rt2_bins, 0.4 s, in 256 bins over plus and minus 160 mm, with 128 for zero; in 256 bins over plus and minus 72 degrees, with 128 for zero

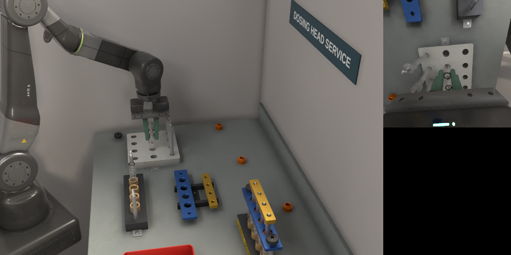R 452 -117 72, 0 0 -100, -83 56 0, 17. Camera -255 -1082 809, 58 64 -51, 73 -68 -2

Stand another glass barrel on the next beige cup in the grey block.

0 108 105 177 128 128 128 227
